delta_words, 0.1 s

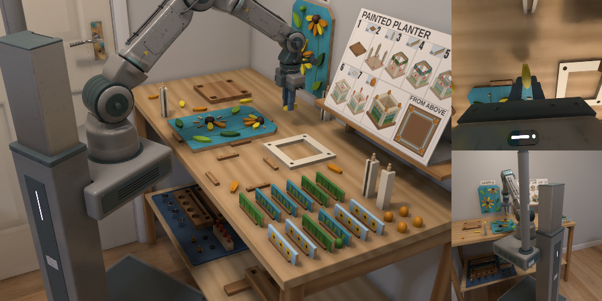R 206 660 1529, 1 100 0, 44 0 -90, 19. Base. Camera 739, 0 48 88, 100 1 0

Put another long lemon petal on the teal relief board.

R left 55 near 7 ccw 4 close 19 B500500500
